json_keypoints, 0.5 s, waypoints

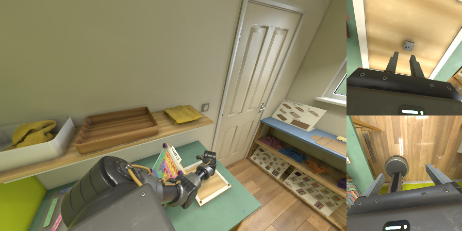R 457 -279 455, 0 0 -100, 0 -100 0, 110. L 599 375 61, 0 0 -100, 99 -15 0, 32. Base. Head 55 28. Camera 103 75 850, 51 72 -47, 82 -57 0
{"right": {"points": [457.5, -279.0, 575.4, 457.3, -214.0, 455.4, 457.3, -344.0, 455.5]}, "left": {"points": [598.1, 375.4, 180.9, 624.1, 371.6, 61.0, 573.1, 379.3, 60.8]}, "base": [0.0, 0.0, 0.000], "head": [0.960, 0.488]}

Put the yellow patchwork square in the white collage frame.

{"right": {"points": [456.7, -279.6, 575.5, 456.7, -214.7, 455.5, 456.8, -344.7, 455.6]}, "left": {"points": [512.5, 258.7, 187.6, 539.6, 258.4, 67.5, 484.9, 258.8, 67.7]}, "head": [0.957, 0.489]}
